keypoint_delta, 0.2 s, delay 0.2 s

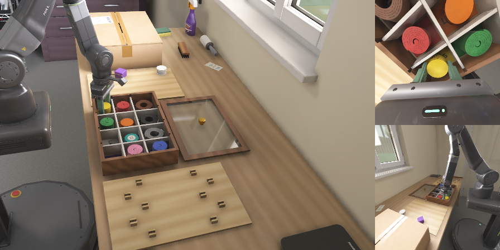R -273 799 1095, 0 100 0, -22 0 -98, 49. Base. Camera 853, 5 62 78, 100 -8 0

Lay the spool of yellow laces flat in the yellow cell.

R499518500500500495502501504 B500500500
